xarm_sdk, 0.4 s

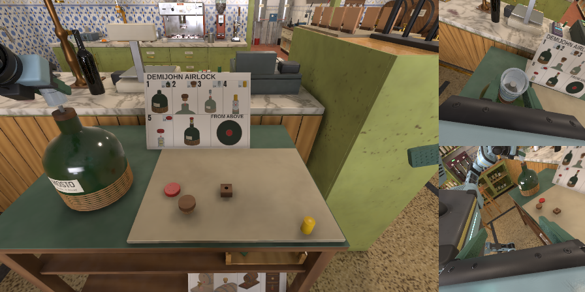R 372 -146 359, -4 90 -43, 98 -4 -19, 110. L 544 511 320, 73 32 -61, 40 -92 0, 41. Head 15 36. Camera 214 23 481, 78 21 -59, 26 -97 0
right.set_servo_cartesian([372.1, -145.8, 359.1, -156.3, -61.9, 66.4])
right.set_gripper_position(850)
left.set_servo_cartesian([544.2, 510.5, 319.6, 179.6, -52.6, 23.8])
left.set_gripper_position(317)
head.move(15.1, 35.9)

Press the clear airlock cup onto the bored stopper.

right.set_servo_cartesian([372.1, -145.6, 359.0, -156.3, -61.9, 66.4])
left.set_servo_cartesian([545.4, 512.1, 292.2, 179.8, -52.2, 23.7])
left.set_gripper_position(240)
